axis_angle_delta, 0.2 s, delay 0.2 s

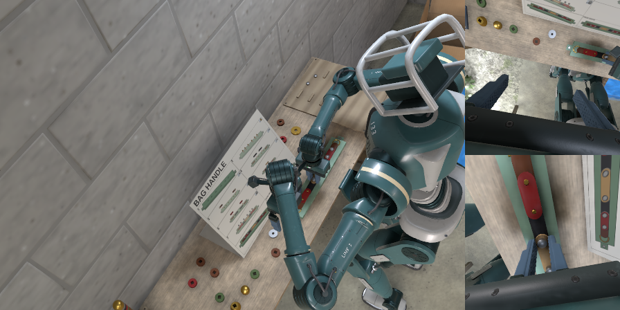R 315 79 28, 0 0 -100, 100 0 0, 21. L 250 344 293, 0 0 -100, 0 -100 0, 110. Base. Camera -143 828 1493, 44 -39 -81, -83 -53 -19

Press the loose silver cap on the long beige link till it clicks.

right position: 0.0 0.0 0.3; rotation: -0.37 0.73 0.57 0.1; gripper: 2.8
left position: 0.0 0.0 0.0
base: 0.0 0.0 0.0
